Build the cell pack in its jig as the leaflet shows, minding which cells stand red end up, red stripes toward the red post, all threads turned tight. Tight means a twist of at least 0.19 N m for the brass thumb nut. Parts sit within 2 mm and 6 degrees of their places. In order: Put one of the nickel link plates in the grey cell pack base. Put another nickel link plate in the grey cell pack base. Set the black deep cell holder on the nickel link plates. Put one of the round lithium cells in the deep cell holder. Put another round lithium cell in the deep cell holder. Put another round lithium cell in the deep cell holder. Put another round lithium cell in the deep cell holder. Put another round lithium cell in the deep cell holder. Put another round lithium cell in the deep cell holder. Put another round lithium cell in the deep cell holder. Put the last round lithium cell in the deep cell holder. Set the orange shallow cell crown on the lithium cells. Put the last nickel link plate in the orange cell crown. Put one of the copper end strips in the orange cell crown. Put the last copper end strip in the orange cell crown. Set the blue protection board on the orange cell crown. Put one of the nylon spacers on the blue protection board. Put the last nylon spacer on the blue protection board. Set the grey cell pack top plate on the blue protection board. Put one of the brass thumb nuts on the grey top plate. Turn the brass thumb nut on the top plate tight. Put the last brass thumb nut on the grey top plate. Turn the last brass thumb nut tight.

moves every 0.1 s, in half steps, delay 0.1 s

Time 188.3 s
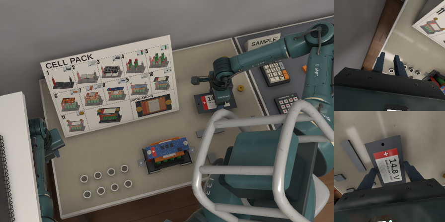C565 R546827413499600499481501598077e613737417 L413812357501600500587499550026e433750284

R437454431500496500500e443484513
R432460425e427484513
R431460423500498500500
R431460423500498500500
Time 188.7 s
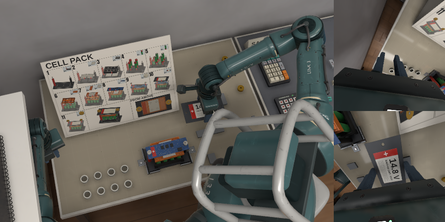C565 R533818398500600499479501598077e599734420 L413812357501600500587499550026e433750284

R431460423499496502500
R432460425499496502500
R432460425500496500500e406480488
R431462423e404476481
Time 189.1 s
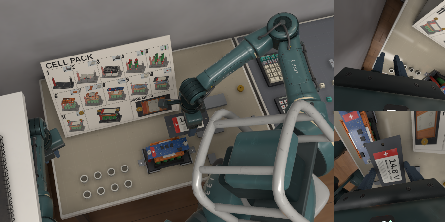C565 R518809381500600499476501597077e579731419 L413812357501600500587499550026e433750284

R433470427500498500500
R442498435499496502500
R455526448
R476538473
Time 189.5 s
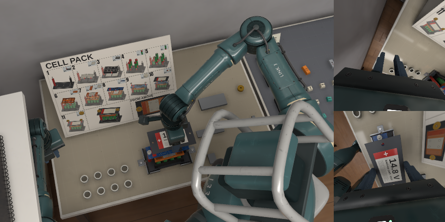C565 R506808367500600499474501597077e562731413 L413812357501600501587499550026e432750284

R489532491500500500500
R498518499
hold
hold
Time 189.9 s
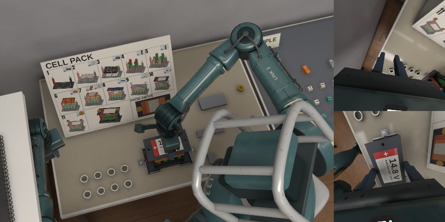C565 R505812365500600499474501597077e559734412 L413812357501600501587499550026e432750284

R502500501
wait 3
R500508500
R502516501498500499500
R502518501
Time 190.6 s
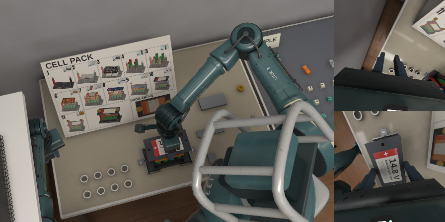C565 R505814366500600498474502597077e559735412 L413812357501600500587499550026e432750284

R500516500
R500514500
R500512500
hold
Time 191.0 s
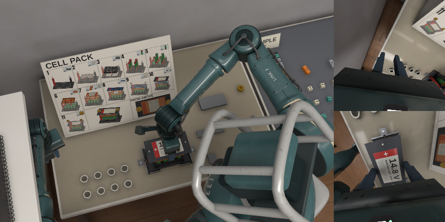C565 R505817366500600498474502597077e559737412 L413812357501600500587499550026e432750284

hold
hold
hold
R500500500500500500510
R500500500500500500509
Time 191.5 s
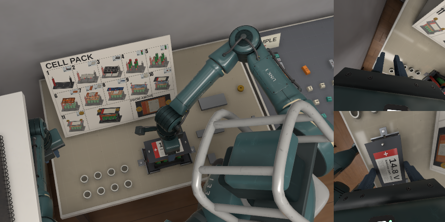C565 R505817366500600498474502597077e559737412 L413812357501600500587499550026e432750284

hold
hold
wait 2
R500488500
R502472504
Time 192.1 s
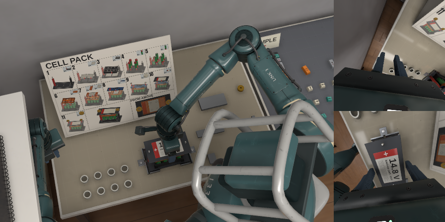C565 R505817366500600498474502597086e559736412 L413812357501600500587499550026e432750284

R514452514500504500500
R530444527500508500460
R552468550500514500460e571472524
R571500568500518500460
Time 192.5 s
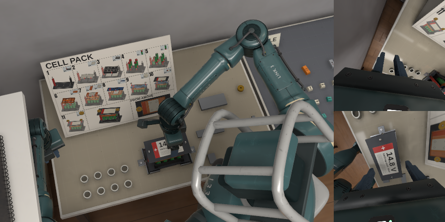C565 R509807370500600498478502598080e569730416 L413812357501600501587499550026e433750284

R580520573500518500465
R580526573500518500500
R579526574500518500500
R578526572501518498500
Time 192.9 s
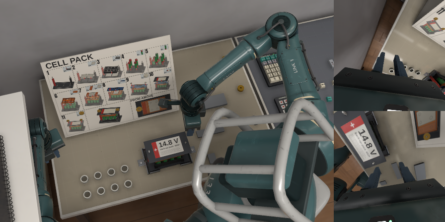C565 R526811386499600498492502600044e593732420 L413812357501600500587499550026e433750284

R580526573501518498500
R580526573501518498500e595506484
R580526573498520499500e592504479
R577524573500520500500
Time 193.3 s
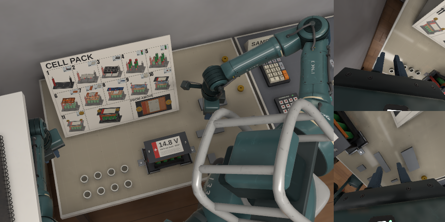C565 R543817402499600499506502600041e614734417 L413812357501600501587499550026e433750284

R577526573501518498500
R582528574501518498500
R579526574501518498500
R578526572501518498500
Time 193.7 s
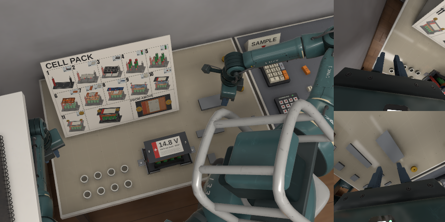C565 R560823418499600498520502598041e630737411 L413812357501600501587499550026e433750284

R572526566500518500500
R560528556500516500500
R538528536501510498500
R516526515
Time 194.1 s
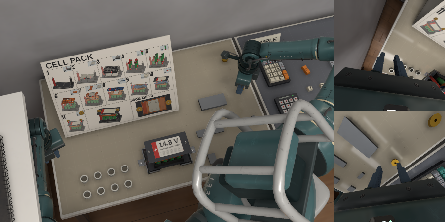C565 R574829432499600498532502595041e636739407 L413812357501600501587499550026e433750284

R505516504
hold
hold
hold
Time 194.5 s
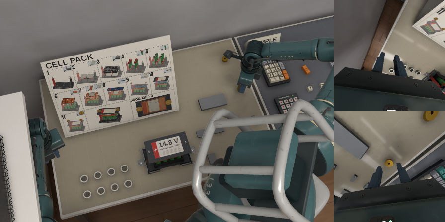C565 R575831433500600499532501595041e635739407 L413812357501600500587499550026e433750284

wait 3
R496506502
R493512502
R493522502
R496526502
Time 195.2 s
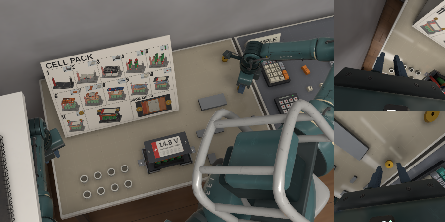C565 R574833433500600499532501595041e633740409 L413812357501600500587499550026e433750284

R499522502
R499514502
hold
R500502500
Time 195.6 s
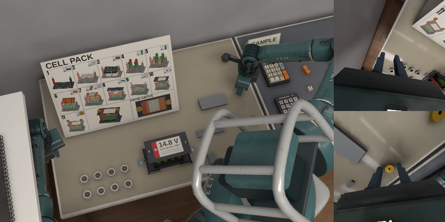C565 R574837433500600499532501595041e632741410 L413812357501600500587499550026e433750284

R500500500500500500479
hold
hold
hold
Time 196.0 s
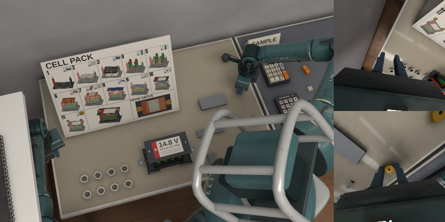C565 R574837433500600499532501595024e632741410 L413812357501600500587499550026e433750284

R500500500502500501493
hold
hold
hold
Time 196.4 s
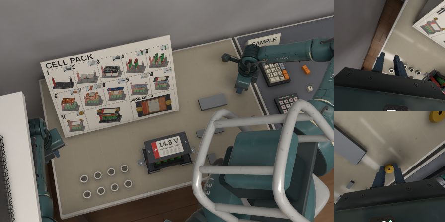C565 R574837433499600500532501595023e632741409 L413812357501600500587499550026e433750284

R498488499
R495474493498496499500
R481468479499482502500
R466468462499468502500
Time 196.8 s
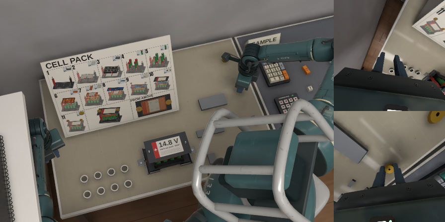C565 R573834432499600499530501595023e633740409 L413812357501600500587499550026e433750284

R459472452500462500500
R455476451500462500500
R454480449499462502500e473490517
R455480448499462502500
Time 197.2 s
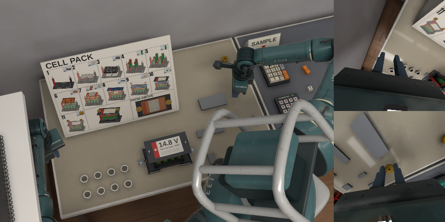C565 R564828422499600499502501600023e630738411 L413812357501600500587499550026e433750284

R455478448500464500500
R456478449500462500500
R456480449500462500500
R456480449499462502500
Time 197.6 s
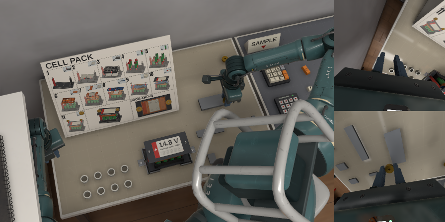C565 R555823411499600499474501597023e622737414 L413812357501600500587499550026e433750284

R454480449499462502500
R454478449499462502500
R456478449500464500500e443484516
R456478449500464500500
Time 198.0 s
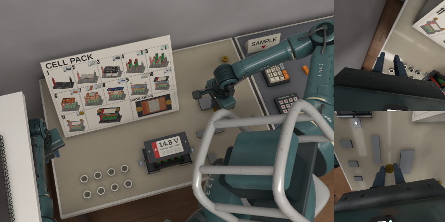C565 R545819400499600498448501585023e612735418 L413812357501600500587499550026e433750284

R455480451500462500500
R454478449499462502500
R456480449499464502500
R456478449499462502500
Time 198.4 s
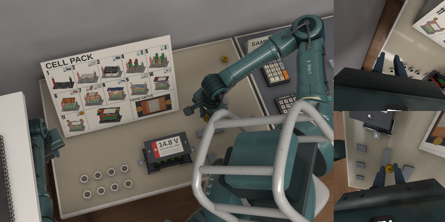C565 R536814388499600498426501567023e598733420 L413812357501600500587499550026e433750284

R456478449500462500500
R455478451502464501500
R454480449499464502500e427482492
R457480452499464502500e434484490
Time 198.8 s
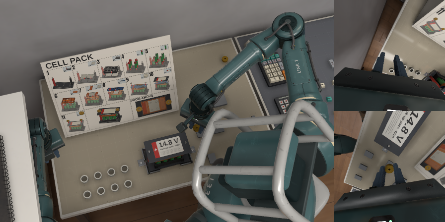C565 R526810377499600499410500544023e583730419 L413812357501600500587499550026e433750284

R466484462500470500500
R477490474500480500500
R487494487
hold
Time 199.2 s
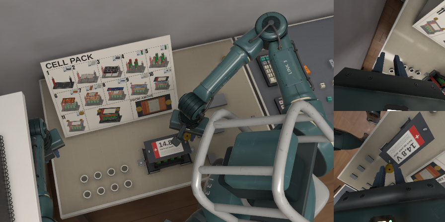C565 R520807370499600498403500526023e574729417 L413812357501600500587499550026e433750284

hold
hold
hold
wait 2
R501508498502498501500
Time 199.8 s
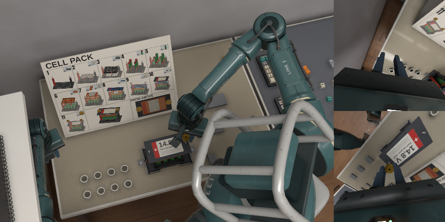C565 R520807370499600498404500526023e574729417 L413812357501600501587499550026e433750284

R501514498
R501522498
R502528501502500501500
R502526501
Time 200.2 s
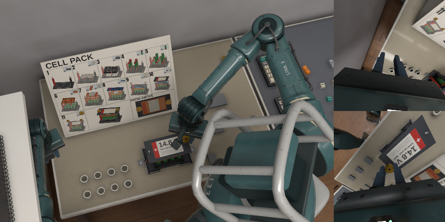C565 R520811370499600499403499525023e574732417 L413812357501600500587499550026e433750284

R500518500
R500512500
R500510500
hold
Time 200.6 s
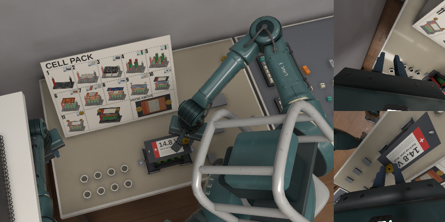C565 R520814370498600500403499525023e573733417 L413812357501600500587499550026e433750284

R501504498
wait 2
R501504498498542499500
R500504500498584499500e500510500
R500504500498598499500
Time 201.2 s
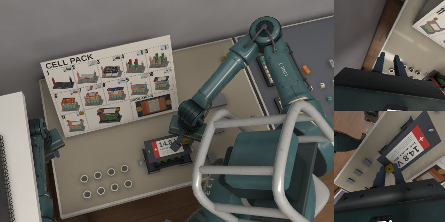C565 R520814370499600500410499545023e573734418 L413812357501600500587499550026e433750284

R500504500498602499500
R500504500500602500500e500510500
R500504500500602500500
R500504500498604499500
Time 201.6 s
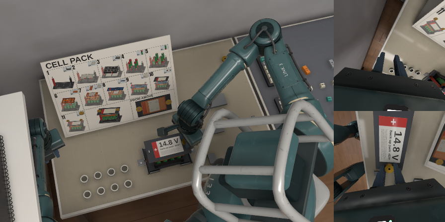C565 R520814370499600500464499593023e574736418 L413812357501600500587499550026e433750284

R500504500497602500500
R500504500499602502500e503510500
R500504500500602500500
R500504500498602499500
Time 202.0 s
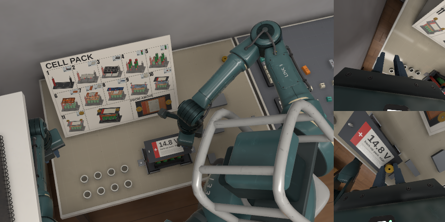C565 R520814370499600500537501593023e575739418 L413812357501600500587499550026e433750284

R500504500498604499500
R503504500498604499500
R503504500498602499500e509514502
R503504500498602499500
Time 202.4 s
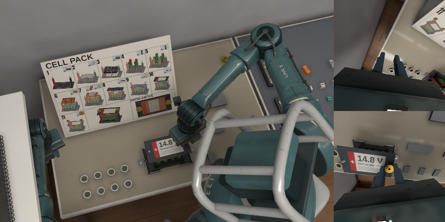C565 R520814370499600500591501542023e576742418 L413812357501600501587499550026e433750284

R501504498498604499500
R501504498498604499500e504510501
R503504500498596499500
R503504500498560499500
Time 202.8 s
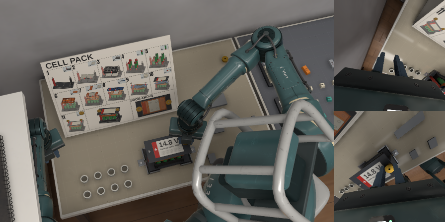C565 R520814370499600499595501469023e577745418 L413812357501600500587499550026e433750284

R503504500498522499500
hold
R503504500500502500500
hold
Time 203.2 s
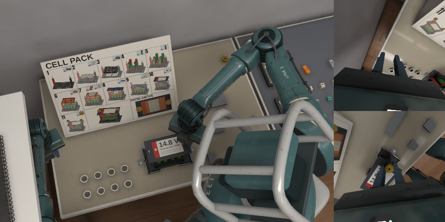C565 R520814370499600499588501453023e577745418 L413812357501600501587499550026e433750284

hold
R503504500498500499510
hold
R500502500
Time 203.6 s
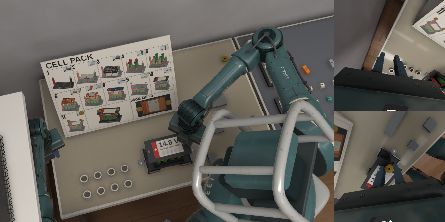C565 R520815370499600499588500452030e577746418 L413812357501600500587499550026e433750284

hold
hold
hold
R498500499500492500500
R498500499500454500500
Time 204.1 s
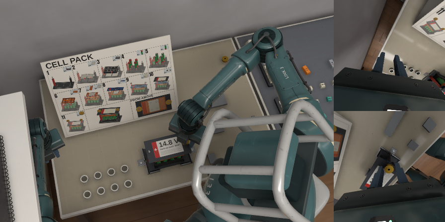C565 R520815370499600499589500454033e577746418 L413812357501600500587499550026e433750284

R500500500502414501500
R500500500502394501500
R500500500502390501500e494482501
R500500500500388500500
